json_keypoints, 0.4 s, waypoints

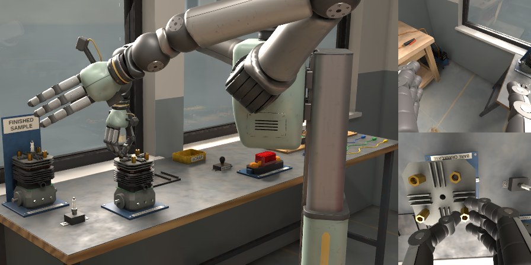R 550 -222 204, 0 0 -100, 58 81 0, 9, tips 0 -13 145, 23 9 145, 0 13 147, -23 8 145. L 470 420 469, 86 -7 -50, -8 -100 0, 126, tips 0 76 145, 23 -74 147, 0 -74 147, -23 -74 147. Base. Camera -1 1462 661, 16 -96 -22, -99 -17 1
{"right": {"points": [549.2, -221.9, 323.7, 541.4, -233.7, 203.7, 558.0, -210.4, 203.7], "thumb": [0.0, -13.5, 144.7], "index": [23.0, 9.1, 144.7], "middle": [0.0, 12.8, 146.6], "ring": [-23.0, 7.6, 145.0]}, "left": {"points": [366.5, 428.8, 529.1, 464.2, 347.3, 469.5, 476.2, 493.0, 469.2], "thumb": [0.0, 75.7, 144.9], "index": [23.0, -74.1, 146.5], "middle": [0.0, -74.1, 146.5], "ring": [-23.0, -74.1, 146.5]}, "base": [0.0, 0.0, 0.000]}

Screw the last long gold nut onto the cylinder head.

{"right": {"points": [551.6, -222.4, 324.3, 542.0, -223.2, 204.2, 561.9, -221.3, 204.3], "thumb": [0.0, -12.7, 144.9], "index": [23.0, 8.8, 144.5], "middle": [0.0, 11.5, 146.5], "ring": [-23.0, 8.2, 145.1]}, "left": {"points": [366.6, 428.9, 529.3, 464.4, 347.6, 469.6, 476.3, 493.2, 469.4]}, "base": [0.1, -0.1, 0.000]}
